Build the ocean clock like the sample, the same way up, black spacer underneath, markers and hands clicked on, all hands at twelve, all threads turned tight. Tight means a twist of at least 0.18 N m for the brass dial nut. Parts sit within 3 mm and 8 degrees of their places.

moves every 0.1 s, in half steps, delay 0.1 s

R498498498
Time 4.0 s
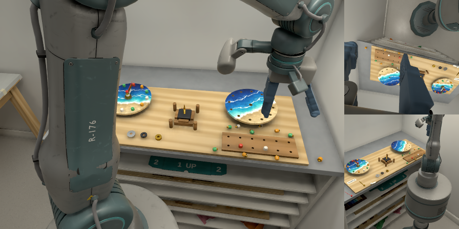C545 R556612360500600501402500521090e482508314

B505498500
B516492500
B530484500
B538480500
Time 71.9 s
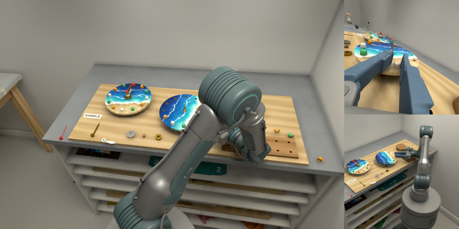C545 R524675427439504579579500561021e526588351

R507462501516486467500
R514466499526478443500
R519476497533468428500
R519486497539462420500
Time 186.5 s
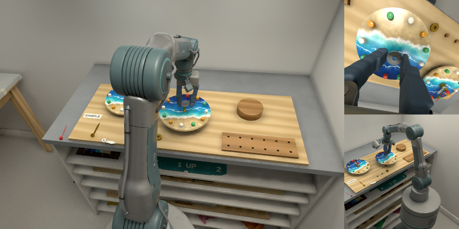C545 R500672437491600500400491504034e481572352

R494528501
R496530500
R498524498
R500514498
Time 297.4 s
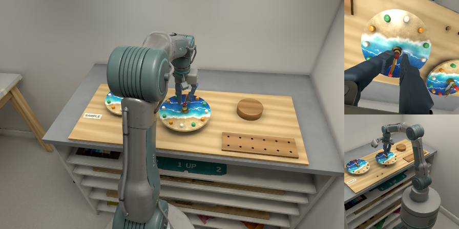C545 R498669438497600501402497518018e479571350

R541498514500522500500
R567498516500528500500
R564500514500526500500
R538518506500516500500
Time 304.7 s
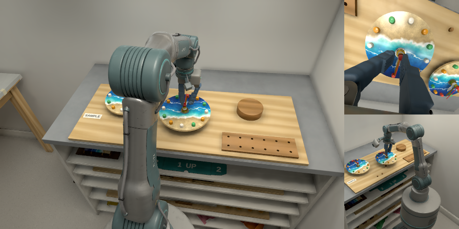C545 R505669436496600501401496517018e481571351

R500508498
R498512498
R500518498
R498524498
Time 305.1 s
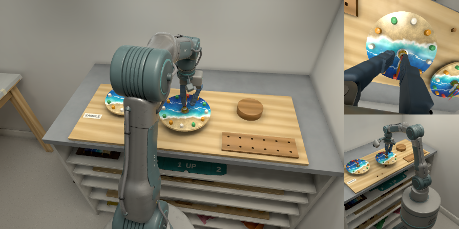C545 R505671436496600501401496517018e482571351

R498526498
R498524498
R500512498
R500500498
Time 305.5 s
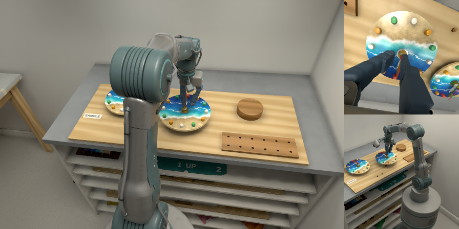C545 R505671436496600501401496517018e482571351

R500492498
R498484498
R486480499
R478482500
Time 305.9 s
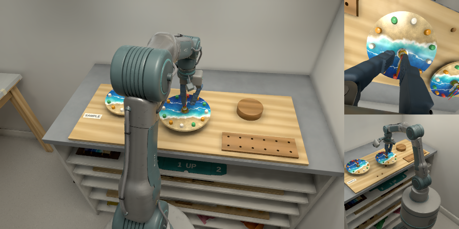C545 R505669437496600501401496517018e481571350

R482490501
hold
hold
hold
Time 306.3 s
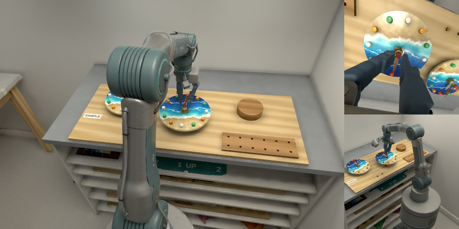C545 R502668437496600501401496517018e480571350

hold
R500482498
R499464496502500498527
R499442492506500497500
R497426486506500499500
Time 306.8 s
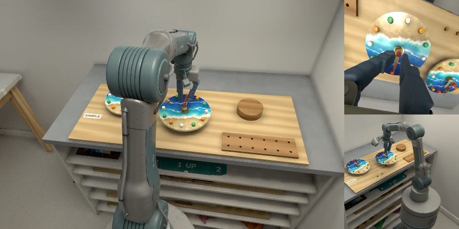C545 R502663437497600501401497517018e479570347

R496412480
R495406474498502500500
R495414474494500501500
R496428476494500501500
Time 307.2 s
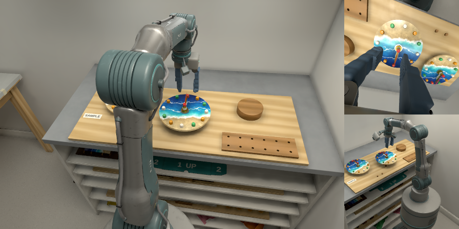C545 R501644432497600503402497517045e477567339

R497450482
R498470488
R499486494
hold
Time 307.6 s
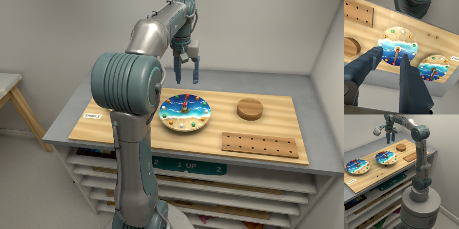C545 R501635430497600501402497517045e477567338

hold
hold
hold
hold
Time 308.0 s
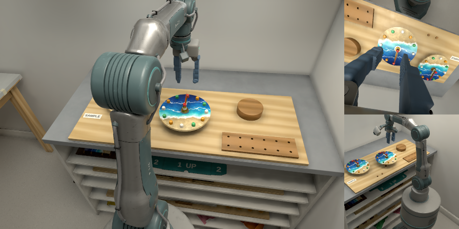C545 R501635430497600501402497517045e477567338

hold
hold
hold
hold
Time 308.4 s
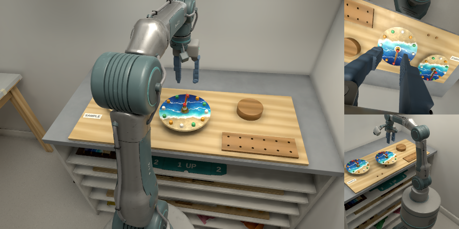C545 R501635430497600501402497517045e477567338

done
